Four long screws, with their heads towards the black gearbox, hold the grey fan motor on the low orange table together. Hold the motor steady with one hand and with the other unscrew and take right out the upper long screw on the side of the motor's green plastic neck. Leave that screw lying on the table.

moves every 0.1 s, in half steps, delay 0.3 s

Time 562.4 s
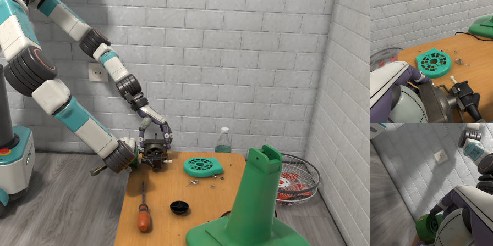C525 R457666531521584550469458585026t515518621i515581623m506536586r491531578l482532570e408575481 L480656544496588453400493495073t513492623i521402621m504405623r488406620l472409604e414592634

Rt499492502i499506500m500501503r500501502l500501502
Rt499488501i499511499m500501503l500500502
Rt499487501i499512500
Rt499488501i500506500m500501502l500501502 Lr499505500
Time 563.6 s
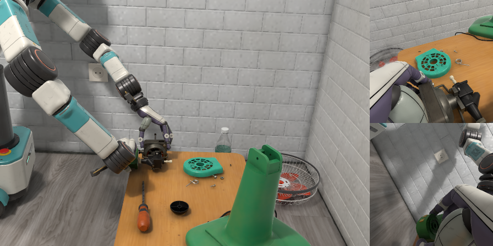C525 R457666531521584550469458585021t515520621i515575623m506536587r491532578l481532570e408575481 L480656544496588453400493496073t514492623i521403621m504405624r487407620l472409604e414593634

Rt500504500 Lt502454484m501518499r500505500
Rt500503499i501495499
Rt500512497i501485498m500499496r500499496l501500498
Rt501520494i502477496m500498496l502499496
Rt502522493i503478495m500498496r500499496
Rt502523493m500498496r500499496l502500496
Ri503479495m500498496r500499496l502500496
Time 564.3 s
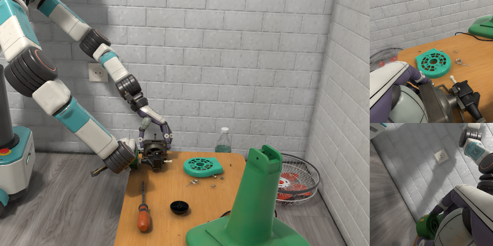C525 R457667531521584550469458585016t516522622i516572623m506536586r491531578l482532570e408575481 L480656544496588453400493495073t514492623i520403621m504405624r488407619l472409604e414593634

Rt501523493m500499496r500499496l501500496
R500498500500500500500m500499496r500499496l501499496
R500496500494500500500m500499496r500499496l500499496
R500494500488498499500m500499496r500499496
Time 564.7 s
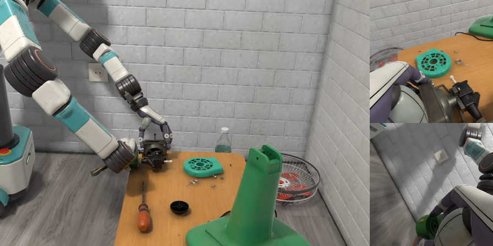C525 R457667531521584549469458585014t516523622i516570623m506533580r492530572l483531564e408575481 L480656544496588453400493495073t514492623i520403621m504405624r488407619l472409604e414593634

R500490500484498499500m500499496r500499496l500500498
R500490500484500499500m500499496r500500496l501501498
R500490500484500499500
R500490500484500499500m500500497r500500497 Lt501454484i501525502r499506501
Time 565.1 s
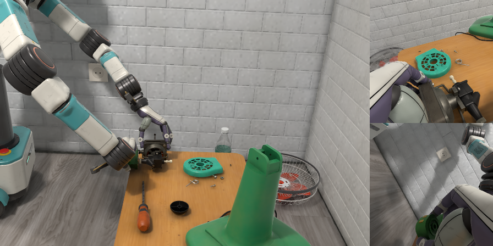C525 R457666531521587544469464588013t516522622i515569623m507532575r492529568l483530559e407571479 L480656544496588453400493495073t514492623i520403621m504405624r488407619l472409604e414593634

R500490500484500499500
R500490500484500499500e504474492
R500490502484500499500
R500490502484498499500
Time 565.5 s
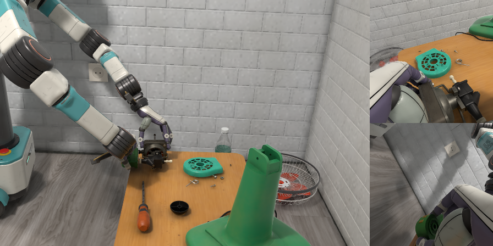C525 R457665531522592534469474591013t516522622i516569623m507531572r492529566l484531557e407567477 L479656544496588453400493495073t514492623i520403621m504405624r488407619l472409604e414593634

R500490502484498499500
R500490502484500499500
hold
hold
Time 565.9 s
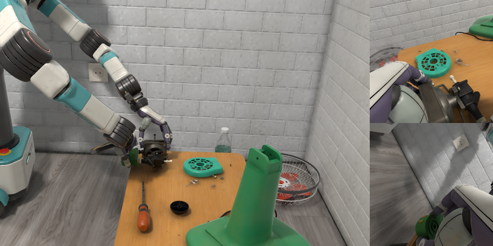C525 R457663531523595522468486594013t516522622i516569623m507532571r492528565l484531557e407562476 L479656544496588453400493495073t514492623i521404621m504405624r487407620l472409604e414593634

R500496500
hold
R500496500
hold
R500496500498500500500
R500494502492500502500
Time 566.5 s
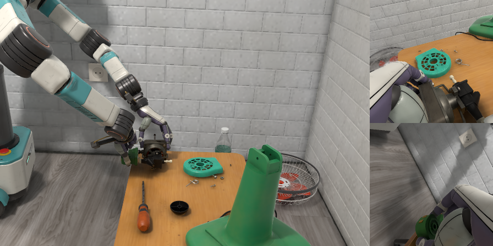C525 R457662531523596515468493595013t516522622i516569623m507532571r492528565l484531557e407560475 L479656544496588453400493495073t514492623i521404621m504405624r487407620l472409604e414593634

R500494502492500502500
Lt500454484m502518499r500505500
R500496500
hold
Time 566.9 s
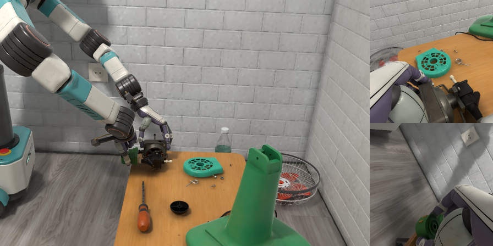C525 R457662531523597511469497595013t516522622i516569623m507532571r492528565l484531557e408560475 L479656544496588453400493495073t514492623i521404621m504405624r487407620l472409604e414593634

Lr499506501
R500498500t500512497i501490498 L502498500
Rt499500500i500499500r500501500 L502492500
Rt500499500i500501500r500500501 L502490500
Rr500499500
Rt500499500i500499500r500500499
Ri500499500r500500499
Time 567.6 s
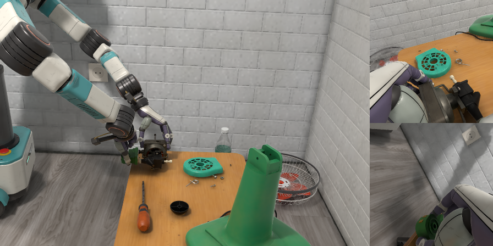C525 R457662531523597510469497595015t516522622i515571623m507532571r492529565l484531557e408559475 L480656544496588453400492495073t513492623i521404621m505405624r488406620l472409604e414593634

Rt500495500i500503500m500500501r500501500l500500501
Rt499491500i500509500m500500506r499500503l500499505
R498492500t499489500i500515499m500502510l499500508 L500492502
R498482500t499489500i500518498m500504512r499502506l499500506
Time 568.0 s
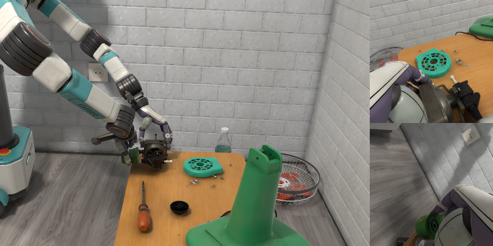C525 R457662531523597511469497595017t516521622i515573623m507532571r492528566l484531557e408559475 L480656544496588453400493495073t512492623i521404621m505405624r488406620l472409604e414593634

R500470500i500509499m500503509r500502506l499502509
R500458500i500501500m500503506r500502506 Lt505455485i499524502m501519499r499507501
R498456500r500501503
R498462502r500501503
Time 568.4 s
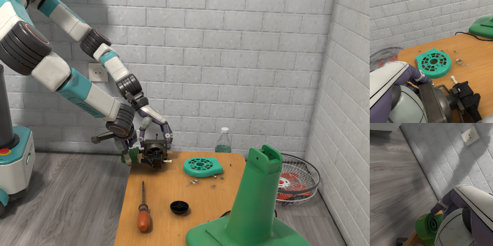C525 R457659531522597511469497595040t515508622i515591622m507534582r492530572l482530563e407557474 L480656544496588453400493495073t510492622i521404621m505404624r488405620l472409604e414593634

R500476500i500499500l500501502
Rm499500501
Lt506455485r499506501
Rm500500501
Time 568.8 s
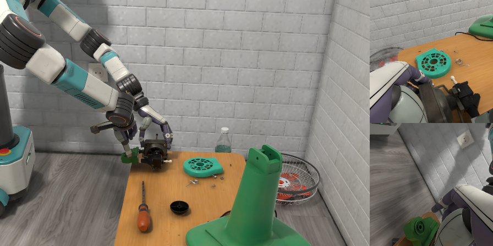C525 R457652531523597510469497595042t515506622i515590622m507536586r492531577l482532569e404554472 L480656544496588453400493495073t511492623i521403621m505404624r488405620l472409604e414592634

hold
hold
hold
Lt507455485m500520499
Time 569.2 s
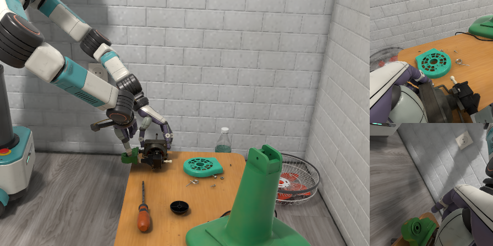C525 R457651531522597511469497595042t515506622i515589622m506536587r492532578l482533570e404553472 L480656544496588453400493495073t511492623i521403621m505404624r488405620l472409604e414592634

hold
hold
hold
hold
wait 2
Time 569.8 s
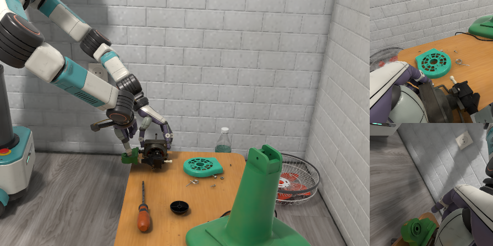C525 R457651531522597511469497595042t515506622i515589622m506536587r492532578l482533570e404554472 L480656544496588453400493495073t512492623i521403621m504405624r488406620l472409604e414593634

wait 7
Lt507454485m502519499r498505500
hold
hold
Lm501519499r499506501
hold
hold
hold
hold
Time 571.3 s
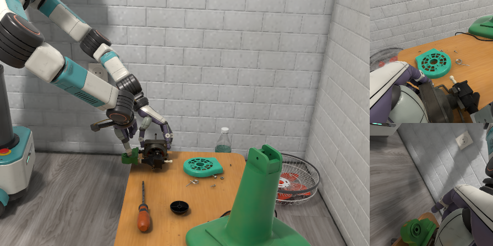C525 R457651531522597511469497595042t515506622i515589622m506536587r492532578l482533570e404554472 L480656544496588453400493495073t513492623i521403621m504405624r487406620l472409604e414593634

hold
hold
hold
hold
hold
hold
hold
hold
hold
hold
Lt505454484r500505500
hold
hold
Lr500506501
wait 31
Lt504455485m502519499
hold
hold
hold
hold
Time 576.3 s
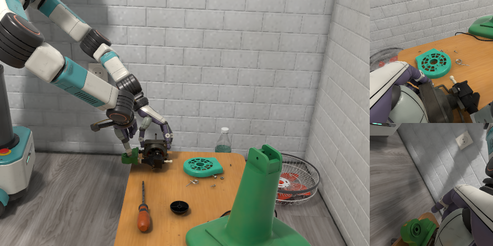C525 R457651531522597511469497595042t515506622i515589622m506536587r492532578l482533570e404554472 L480656544496588453400493495073t513492623i521403621m504405624r488406620l472409604e414593634

hold
hold
hold
hold
hold
hold
hold
hold
hold
hold
hold
hold
Lt506454485m501519499r498505501
hold
hold
hold
hold
hold
hold
hold
hold
hold
hold
hold
hold
hold
hold
hold
hold
hold
hold
Lr500505500
hold
hold
hold
Lr500506501
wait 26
Lt506454485r498505501
hold
hold
hold
hold
hold
hold
Ri500501500m500501501
Rt500496500i503505499m499508512
Rt500490500i506510498m498527530
Rt500486500i506512497m499549534
Rt500488500i506510498m500556523
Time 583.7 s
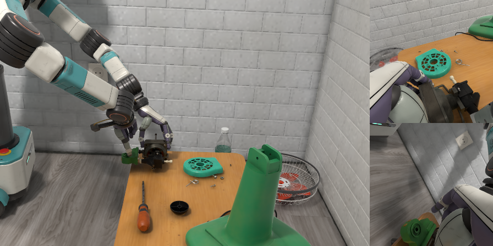C525 R457651531522597511469497595043t515506622i515590622m506537588r492532578l482533570e404554472 L480656544496588453400493495073t513492623i521403621m504405624r487406620l472409604e414593634

Rm502539507
Rm502523500
Rm501510499
Rt500501499i500499500m500501499 Lt505456487i499522502m501517499r500504500
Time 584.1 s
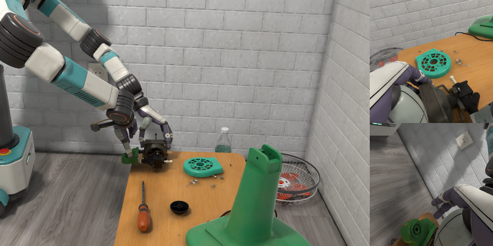C525 R457651531522597511469497595090t515491622i523603619m505590624r492532578l482533570e404554472 L480656544496588453400493495073t513492623i521403621m504405624r487406620l472409604e414593634

R500496494t500504499i500496501m500494499 Lt502480497i499510502m501508500r500502500
R503494486t500508500i500493502m500491500 Lt500501500i501500500m500499500r500499500
R506490470t500510500i500491503m500490500 Li501500500l500499500
R510486456t500511500i500493502m500489500 Lt501500500i501500500m500499500r500499500
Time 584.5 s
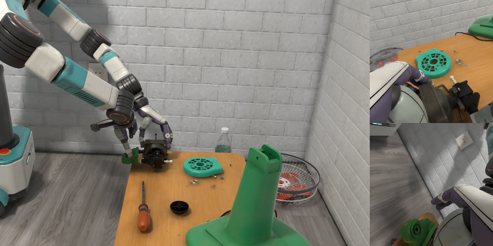C525 R457651531522597511468497595093t515491622i524603619m506603623r492532578l482533570e404554472 L480656544496588453400493495073t513492623i520403621m504405624r487406620l472409604e414593634

R513488453500504500500t500511500i500493502m500489500 Lt501499500i500499500m500499500r500499500l500498499
R512492455500512500500t500511500i500492501m500489500 Lt501501500i500498499m500498500r500497500l500498499
R512498463502522500500t500510500i500490501m500489500 Lt501505499m500494500r500494500l500495498
R511504475502530502500t500507500i500489500m500489500 Lt502508499i500497499m500494500r500494500l500495498
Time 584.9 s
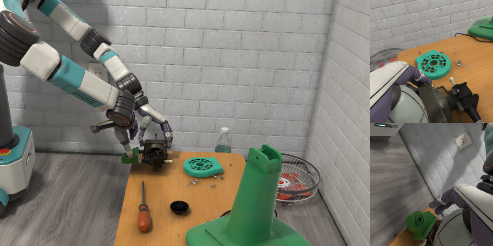C525 R460648522523597510470497595071t515504622i524593622m506588623r492532578l482533570e402552471 L480655544496588453400493496078t513495623i521402621m504403624r487405620l472408603e414592634

R509508480502534504500t500505500i500489500m500489500 L500496502t501509499i500497499l500496498
R509508482504536502500t500505500i500489500m500489500 L500488506t501505500i500497499m500499499r500499499
R509508482504536502500t500506500i500489500m500494500 L501476512m500501499r501501499
R511508483502536504500t500507500i500495500m500496500 L501466518m500502499r501502500
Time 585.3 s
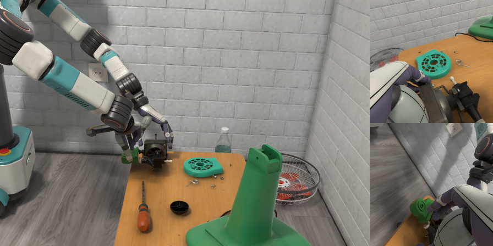C525 R462649515523597507490495599048t515514622i524580623m506574623r492532578l482533570e399551469 L480655544496588453400493495089t514502622i521399620m504397624r487398620l472403601e414592634

R511508483502536504500t500508500i500495500m500499500 L499458526i500499500m500502500r500502500
R509508482502536502500t500508500i500496500 L494454532m500502500e513486549
R509506482502536502500t500505499i499495500m500496499r500499499l501500500 L488450541i500501500m500502500e511484561
R509508480502536502500t499500500i500499500m500500499 L477450551i500502501m500502500e504488570
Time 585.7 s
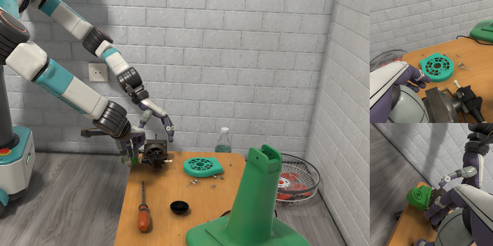C525 R464651512521598503515493599033t515521622i524571623m506567623r492532578l482533570e398551469 L480649547496588453400493495091t515504622i521397619m504398623r488399620l472403601e415591638

R511508481504536502500t500502500m500501500 L471450559e498490578
R509508482504536502500i500501500r499500500 L467450562i500502501e494488580
R509508482502536502500t500502500l500500501 L467452562i500502501e492486576
R500496502500496500500 L502500504i500503501
